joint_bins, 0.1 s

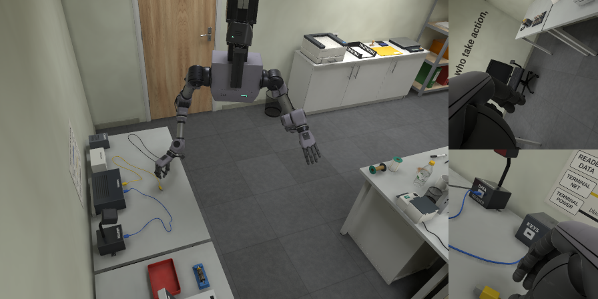R joints -37 17 88 -68 -32 122, 268 -429 79, 33 -12 -94, 60 -74 31, 14, tips 15 32 124, 22 62 125, 5 61 125, -11 40 66, -27 37 60. L joints -2 31 142 4 -95 7, 416 402 427, 14 41 -90, -99 3 -14, 96, tips 15 12 123, 26 -105 124, 5 -106 125, -16 -106 122, -40 -102 103. Torso joints 602. Base. Camera 1687 -130 1535, -76 4 -65, 1 100 6

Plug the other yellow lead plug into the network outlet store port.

130 128 124 127 130 129 39 128 128 128 128 128 128 128 128 128 128 128 128 128 128 128 128 128 128 128 128 128 255 128 128 128 128 128 128 128 128 128 128 128 128 128 128 128 128 128 128 128
